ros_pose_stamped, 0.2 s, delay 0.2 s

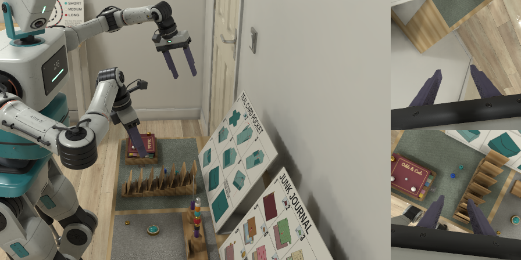R 405 -50 131, 26 13 -96, 47 -88 1, 56. L 512 364 229, 33 9 -94, -91 27 -30, 70. Base. Camera 649 -1257 865, -5 88 -48, 100 7 2
right_pose: {position: {x: 0.4047, y: -0.0495, z: 0.1310}, orientation: {x: -0.959, y: -0.242, z: -0.146, w: 0.033}}
right_gripper: {position: 0.0559}
left_pose: {position: {x: 0.5116, y: 0.3643, z: 0.2292}, orientation: {x: -0.598, y: 0.782, z: -0.066, w: 0.162}}
left_gripper: {position: 0.0697}
base: {forward: 0.0000, left: 0.0000, turn_left: 0.000}

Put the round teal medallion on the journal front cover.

right_pose: {position: {x: 0.4370, y: -0.1483, z: 0.1100}, orientation: {x: -0.978, y: -0.120, z: -0.167, w: 0.019}}
left_pose: {position: {x: 0.5116, y: 0.3644, z: 0.2291}, orientation: {x: -0.599, y: 0.782, z: -0.066, w: 0.163}}
